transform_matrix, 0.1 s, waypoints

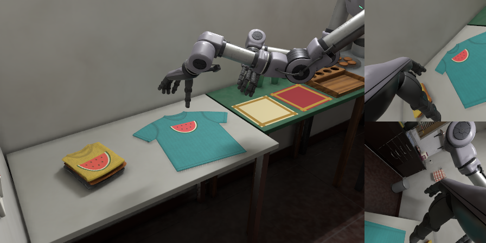R 436 26 1103, 41 32 -85, -25 94 23, 96, tips 15 -12 123, 26 105 124, 5 106 125, -16 106 122, -40 102 103. L 681 161 1128, 17 7 -98, -61 79 -5, 96, tips 15 12 123, 26 -105 124, 5 -106 125, -16 -106 122, -40 -102 103. Base. Camera 539 1263 1703, 10 -85 -52, -99 -11 -2
right matrix: -0.874 -0.252 0.415 0.436 -0.119 0.940 0.320 0.026 -0.470 0.230 -0.852 1.103; gripper: 0.096; thumb: 0.015 -0.012 0.123; index: 0.026 0.105 0.124; middle: 0.005 0.106 0.125; ring: -0.016 0.106 0.122; little: -0.040 0.102 0.103
left matrix: -0.771 -0.613 0.175 0.681 -0.611 0.788 0.070 0.161 -0.181 -0.053 -0.982 1.128; gripper: 0.096; thumb: 0.015 0.012 0.123; index: 0.026 -0.105 0.124; middle: 0.005 -0.106 0.125; ring: -0.016 -0.106 0.122; little: -0.040 -0.102 0.103
base: 0.000 0.000 0.000

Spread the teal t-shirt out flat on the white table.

right matrix: -0.895 -0.235 0.380 0.433 -0.128 0.950 0.285 0.022 -0.428 0.207 -0.880 1.097
left matrix: -0.771 -0.613 0.175 0.682 -0.611 0.788 0.070 0.162 -0.180 -0.053 -0.982 1.129
